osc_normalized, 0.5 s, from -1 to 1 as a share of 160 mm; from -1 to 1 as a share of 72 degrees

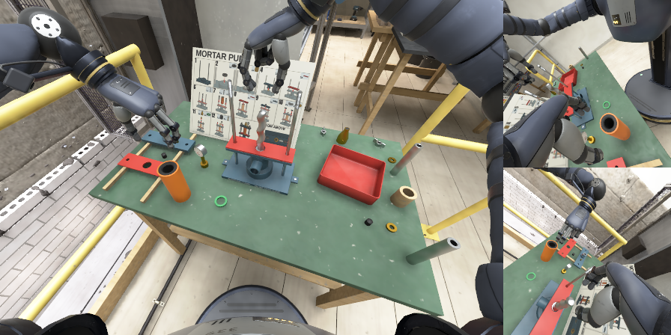R 526 -25 1061, 0 0 -100, 32 95 0, 39, tips 15 20 124, 23 74 125, 6 74 126, -10 40 61, -22 40 55. L 459 228 967, 0 0 -100, 17 98 0, 73, tips 15 -3 125, 24 -91 126, 6 -91 126, -10 -40 66, -21 -39 60. Base. Camera 127 1 1261, 64 0 -77, 0 -100 0

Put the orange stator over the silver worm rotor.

[-0.247, -0.440, 0.157, 0.000, -0.002, -0.137, 0.18, 0.000, 0.000, 0.000, 0.000, 0.000, 0.000, 0.000, 0.000, 0.000, 0.001, -0.002, 0.019, 0.001, -0.004, 0.009, -0.144, -0.070, -0.177, 0.003, 0.002, -0.095, -0.53, 0.000, 0.000, 0.000, 0.000, 0.000, 0.000, 0.000, 0.000, 0.000, 0.000, 0.000, 0.000, 0.000, 0.000, 0.000, 0.000, 0.000, 0.000]
